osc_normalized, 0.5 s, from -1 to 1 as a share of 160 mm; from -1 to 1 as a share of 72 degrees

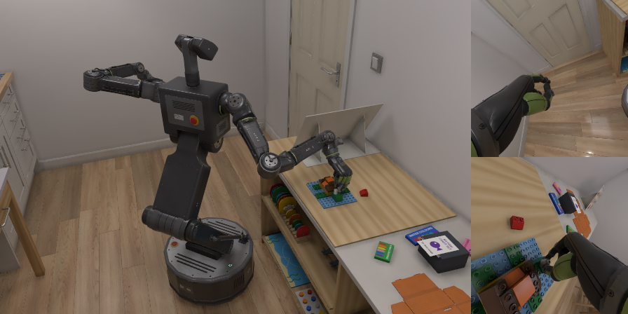R 59 -694 75, -21 5 -98, -28 -96 1, 4, tips 15 33 124, 16 59 126, 7 45 63, -10 43 56, -22 42 51. L 276 422 232, 2 0 -100, -92 39 -1, 0, tips 33 -78 94, 29 -110 121, 5 -41 64, -9 -38 59, -22 -37 54. Base. Camera -1376 -999 1118, 74 42 -52, 47 -88 -5

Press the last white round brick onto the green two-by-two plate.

[-0.003, 0.006, -0.023, 0.000, 0.000, 0.000, 1.00, 0.000, 0.000, 0.000, 0.000, 0.000, 0.000, 0.000, 0.000, 0.000, 0.000, 0.000, 0.000, 0.000, 0.000, 0.000, 0.001, 0.003, -0.001, 0.000, 0.000, 0.000, 1.00, 0.000, 0.000, 0.000, 0.000, 0.000, 0.000, 0.000, 0.000, 0.000, 0.000, 0.000, 0.000, 0.000, 0.000, 0.000, 0.000, 0.000, 0.000]
